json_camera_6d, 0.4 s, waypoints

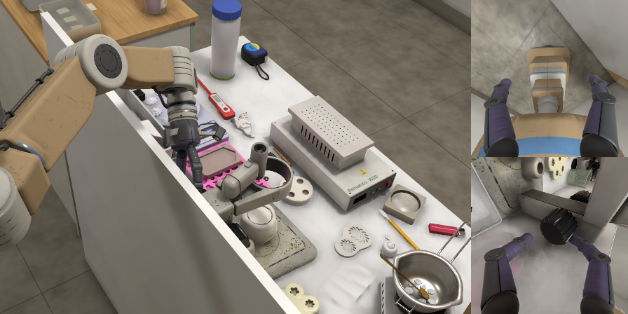R -88 75 1128, 11 98 -18, 36 -20 -91, 60, tips 0 -36 145, 0 40 147. L -546 -45 1059, -7 71 70, 98 17 -7, 126, tips 0 75 146, 0 -74 147. Camera 1010, 7 -71 -70
{"right": {"position": [-0.088, 0.075, 1.128], "rotation": [0.927, -0.034, 0.375, 0.361, -0.203, -0.910], "gripper": 0.060, "thumb": [0.000, -0.036, 0.145], "index": [0.000, 0.040, 0.147]}, "left": {"position": [-0.546, -0.045, 1.059], "rotation": [0.174, -0.681, 0.711, 0.982, 0.174, -0.074], "gripper": 0.126, "thumb": [0.000, 0.075, 0.146], "index": [0.000, -0.074, 0.147]}}

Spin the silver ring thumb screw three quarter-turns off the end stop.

{"right": {"position": [-0.093, 0.082, 1.133], "rotation": [0.923, -0.026, 0.384, 0.374, -0.174, -0.911], "gripper": 0.044, "thumb": [0.000, -0.036, 0.146], "index": [0.000, -0.003, 0.133]}, "left": {"position": [-0.545, -0.045, 1.059], "rotation": [0.174, -0.681, 0.711, 0.982, 0.174, -0.074], "gripper": 0.126, "thumb": [0.000, 0.075, 0.146], "index": [0.000, -0.074, 0.147]}}
